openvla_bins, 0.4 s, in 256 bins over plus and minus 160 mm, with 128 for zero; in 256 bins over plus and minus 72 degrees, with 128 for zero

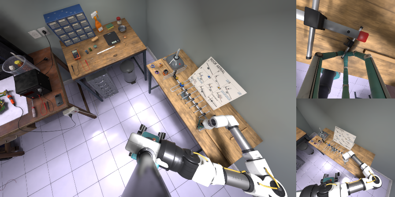R 479 261 990, 1 36 93, 29 89 -35, 3, tips 0 -13 199, 4 3 199, -5 3 198. Base. Camera 1034, -1 -36 -93

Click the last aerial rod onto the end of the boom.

96 136 124 128 128 128 0 128 128 128 128 128 128 128 128 128 128 128 128
